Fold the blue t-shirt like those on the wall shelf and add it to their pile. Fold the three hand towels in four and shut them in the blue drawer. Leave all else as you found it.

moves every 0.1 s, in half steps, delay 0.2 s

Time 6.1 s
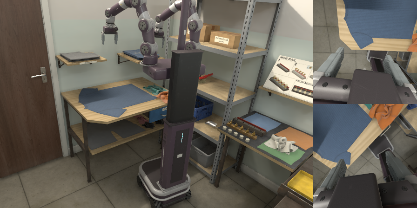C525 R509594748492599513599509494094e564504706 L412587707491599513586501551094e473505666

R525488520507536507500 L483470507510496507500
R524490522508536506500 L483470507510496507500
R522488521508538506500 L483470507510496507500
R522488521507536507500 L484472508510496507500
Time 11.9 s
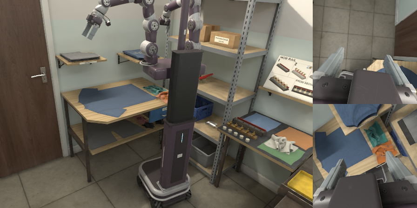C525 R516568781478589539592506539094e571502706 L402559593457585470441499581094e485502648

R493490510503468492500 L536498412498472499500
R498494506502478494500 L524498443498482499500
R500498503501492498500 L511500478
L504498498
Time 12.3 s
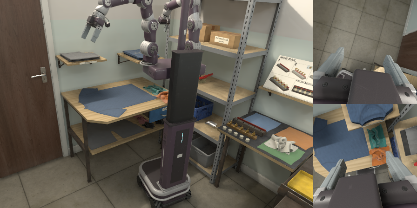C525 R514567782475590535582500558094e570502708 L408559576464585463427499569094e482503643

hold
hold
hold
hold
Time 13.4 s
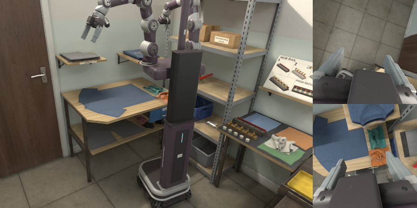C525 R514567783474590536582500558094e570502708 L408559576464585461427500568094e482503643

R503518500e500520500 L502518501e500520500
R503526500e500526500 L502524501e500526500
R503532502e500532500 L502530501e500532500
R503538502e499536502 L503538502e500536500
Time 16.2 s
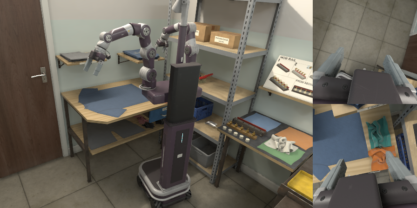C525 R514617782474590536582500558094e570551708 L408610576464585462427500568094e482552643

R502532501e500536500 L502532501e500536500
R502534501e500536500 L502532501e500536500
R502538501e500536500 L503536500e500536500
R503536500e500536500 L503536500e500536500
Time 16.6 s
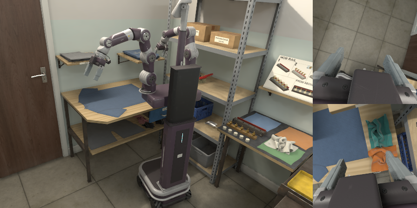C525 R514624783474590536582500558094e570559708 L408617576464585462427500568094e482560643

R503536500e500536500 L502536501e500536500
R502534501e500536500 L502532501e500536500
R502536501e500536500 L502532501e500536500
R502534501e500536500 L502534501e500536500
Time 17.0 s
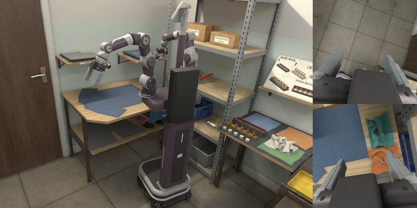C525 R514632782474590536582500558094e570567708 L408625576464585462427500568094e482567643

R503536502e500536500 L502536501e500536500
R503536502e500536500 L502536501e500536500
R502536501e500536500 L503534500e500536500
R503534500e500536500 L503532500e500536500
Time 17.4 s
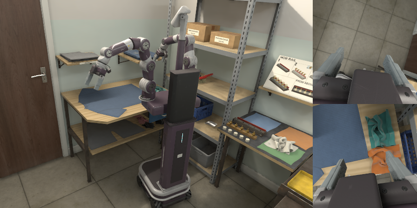C525 R514640783474590536582500558094e570574708 L408633576464585462427500568094e482575643

R503532500e500536500 L502530501e500536500
R502534501e500536500 L502534501e500536500
R502536501e499536502 L502534501e500536500
R502536501e500536500 L502534501e500536500
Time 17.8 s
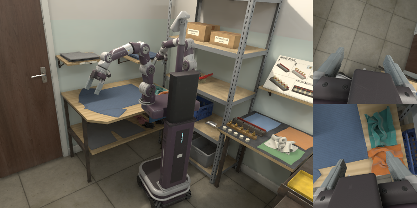C525 R514647782474590536582500558094e570582708 L408640576464585462427500568094e482582643

R502536501e500536500 L502534501e500536500
R502536501e500536500 L504536501e500536500
R503534500e500536500 L504534501e502536501
R503534500e500536500 L502534501e500536500
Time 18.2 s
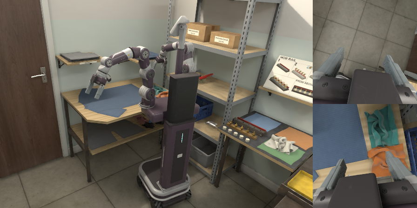C525 R514655783474590536582500558094e570590708 L408648576464585462427500568094e482590643

R502534501e500536500 L502532501e500536500
R502532501e500536500 L502530501e500534500
R502528501e500536500 L502526501e500536500
R502522501e501532498 L502520501e500532500
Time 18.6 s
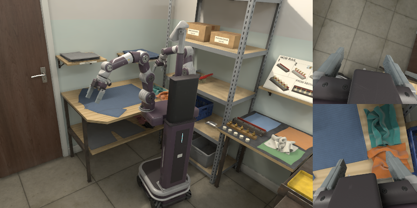C525 R514662783474590536582500558094e570597708 L409655576464585462427500568094e482597643

R502514501e500522500 L502512501e500522500
R503508500 L502506501
hold
L503500500
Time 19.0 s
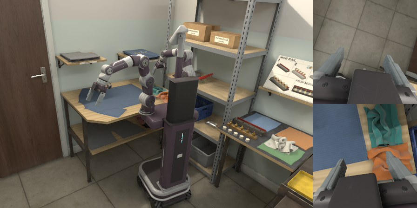C525 R514666783474590536582500558094e570602708 L408659576464585462427500568094e482602643

R502500501
hold
hold
L502512501500508497500
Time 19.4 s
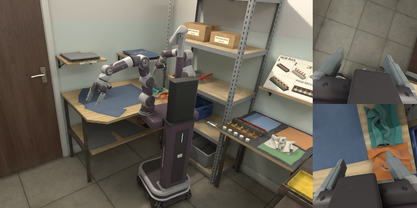C525 R514667783474590536582500558094e570602708 L409659576464585462427500568094e482602643

L502532501502520494500
L502548501503530490500
L502552501503532490500
L502552501503532490500
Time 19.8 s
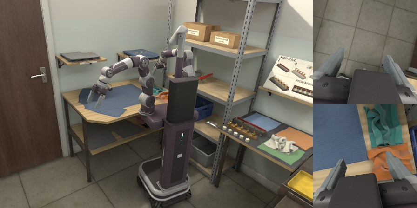C525 R514667783474590536582500558094e570602708 L409665577463587467436502577094e481603641

L502552504503534490500
L503550502500534490500
L503550502500532490500
L505552503503532490500
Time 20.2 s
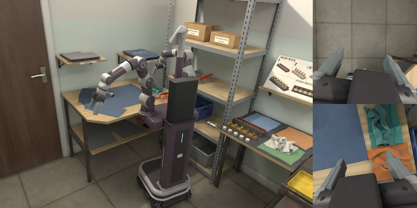C525 R514667782474590536582500558094e570602708 L409676577463590477457505590094e478605637

L503550502503532490500
L504552501503532490500
L504552501503532490500
L506550502501532488500
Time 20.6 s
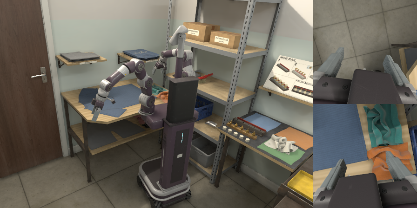C525 R514667782474590536582500558094e570602708 L409688577466593488480506598094e473608631

R502500501 L505550503501532488500
L503550502503532490500
L504550501503532490500
L507550500501532491500
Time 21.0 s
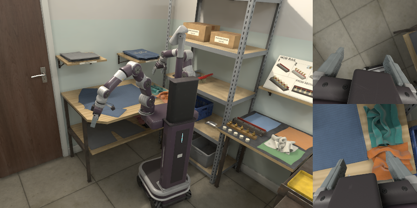C525 R514667782474590536582500558094e570602708 L410699577472596497504504600094e468612625

L506550502500532490500
L506550502501532488500
L504550501503532490500
L508550503503534495500
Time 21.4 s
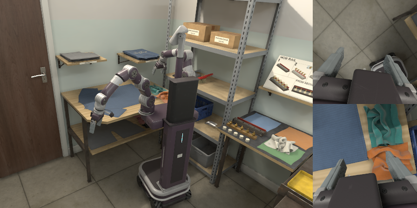C525 R514667782474590536582500558094e570602708 L411710578480598504528502596094e463617619

L511546508504536501500
L515544510505536503500
L515544510507536505500
L515544510509536504500
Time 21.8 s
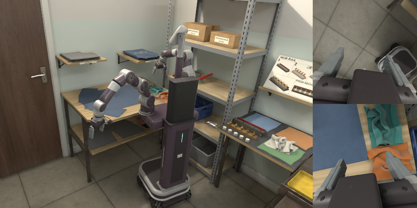C525 R514667782474590536582500558094e570602708 L413720579484598512552498586094e459623614

L515544510509536504500
L515546510507536505500
L515544510507536505500
L515544510507536505500
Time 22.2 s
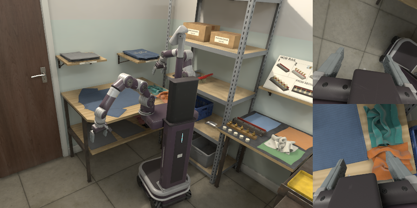C525 R514667782474590536582500558094e570602708 L415730581485596523573495568094e457629609

L515546510507536505500
L515544510508536506500
L517544510509536504500
L517544510508536503500
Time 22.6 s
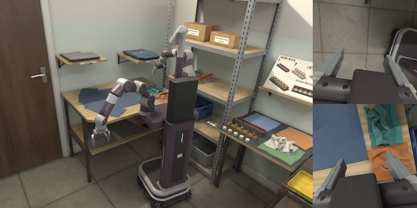C525 R514667782474590536582500558094e570602708 L419741583490594533590495543094e455636603

L516544509507536505500
L515544510507536505500
L517544510507534505500
Re500502500 L516546509507536505500e482536477
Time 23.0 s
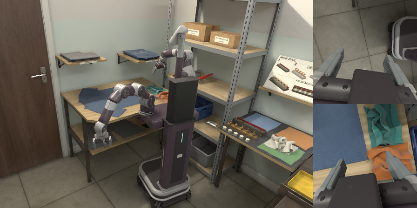C525 R514667782474590536582500558094e570602708 L422750585496592540598495520094e452645599

Re500504500 L516544509507536505500e477532474
Re500504500 L516544509507534505500e477532477
L516542509507532505500
L516534509504526505500
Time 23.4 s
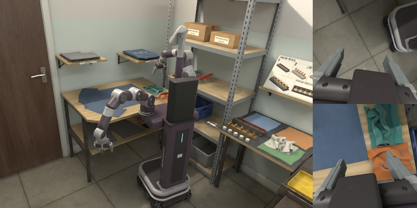C525 R514667782474590536582500558094e570602708 L425759587504589545600498494094e448652594

L510518507500514503500
hold
hold
L502498501
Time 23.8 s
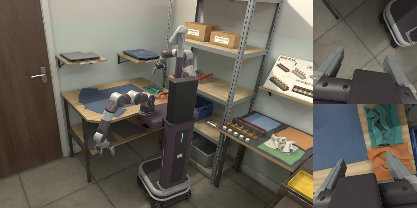C525 R514667782474590536582500558094e570602708 L427764588508589546598501482094e447656593

B497501503
B487503516
B472506534
B459508548
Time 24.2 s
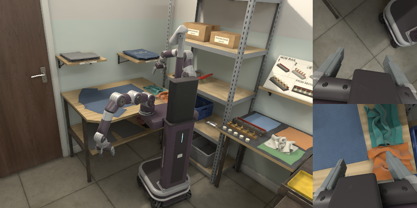C525 R512667781474590535581501559094e569602706 L428764585507589545599500484094e449656590

B454510553
B457509550
B469506536
B485503518
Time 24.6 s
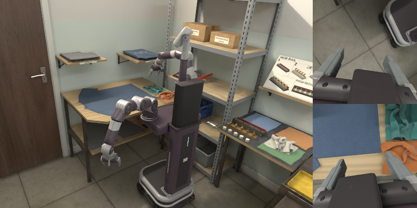C525 R502666756469590532571500570094e568602692 L446765550500588547600501498094e465656560

hold
hold
hold
L502500497
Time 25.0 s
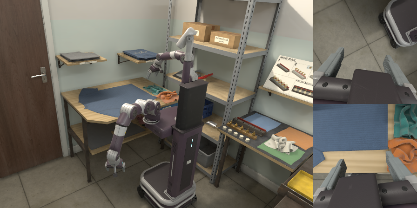C525 R499667753468590530569500572094e568602690 L450764545499589546600500501094e469656554

hold
hold
hold
R500500503
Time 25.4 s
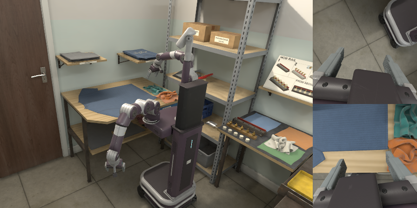C525 R500666752468590530569500572094e568602690 L451764544499589546600501501094e469656554

R502490501e500490500 L502488501e500492500
R502472501e500474500 L502472501e500474500
R500458503e500460500 L500456500e500458500
R500450503e500456500 L502448501e500452500
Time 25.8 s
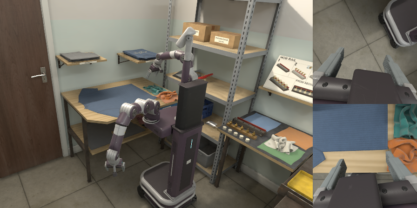C525 R500664752468590530569500572094e568600689 L451762545499589546600501501094e469653554

R502448501e501456498 L502446501e500452503
R502454501e501458498 L502452501e500456500
R502468501e499458502 L500466500e497466498
Re499472502 L499484502
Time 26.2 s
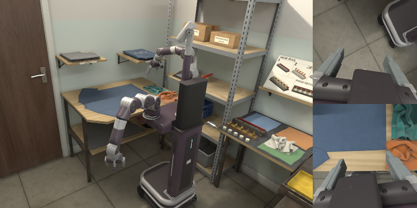C525 R500653752468590530569500572094e568591689 L451751545499589546600501501094e470643554

R500496503
hold
hold
L502496501
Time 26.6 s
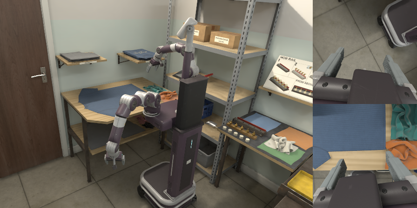C525 R499652752468590530569500572094e568587690 L450750545499589546600500501094e469641554

R503502502 L502494504
R504510505500494497500 L497484518497506500500
R506520512500488493493 L489468536493512503495
R507534517500480490500 L480450555492518504500
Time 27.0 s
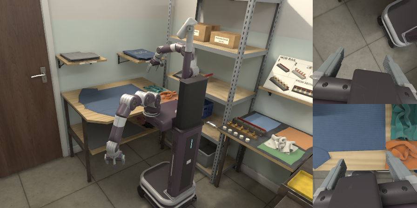C525 R500652752468590530568500573094e568587690 L450748546499589546600501500094e469639555

R510544520499476487488 L477438567490522503494
R512546521499474484500 L475434573489524505500
R512546521499474484496 L474434575489524505497
R512546521500474486500 L473432572489524505500
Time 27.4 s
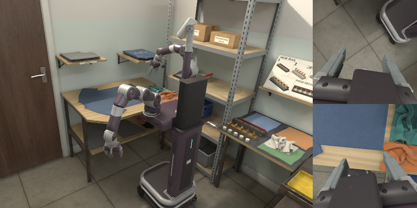C525 R501661756472593525555494583082e564589695 L445737558503592538599503485086e465624566

R512546521500474486495 L475432573491524506497
R512546521502472484500 L475432573492524504500
R512546521502472484496 L475434573490524503497
R512544521500474486500 L475434573490524503500
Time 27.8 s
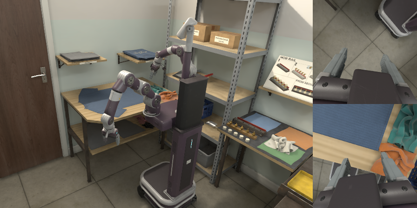C525 R504671760479596520536489593073e560592701 L439723573506595530595504468080e463609582

R513544519499474487496 L475436576491524506497
R512544518499474487500 L480444579491524506500
R510542517501472488496 L485458583492522504495
R508540516500470490500 L490474589495518504500
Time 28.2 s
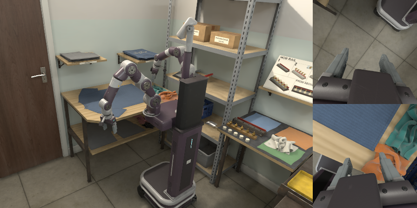C525 R506680764485598516516487598065e555596707 L434711589507598520587504451074e466599599

R508536516499470492496 L496486595495516504496
R507536515496470492500 L499494600494514505500
R507536515496468492496 L500498603495514507495
R507536515496468495500 L500498603497514505500
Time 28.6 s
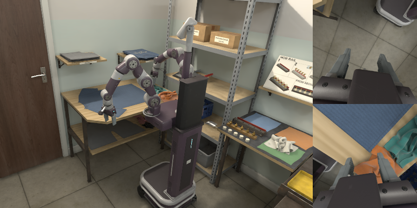C525 R507690768490599510490489599053e552600713 L432708611506599512580503440060e468594612

R507534515496470495496 L501500602495514504496
R505534513497470493500 L501500602495514504500
R505536513496468492496 L503500603497514505495
R506536512496468492500 L503500603497514505500
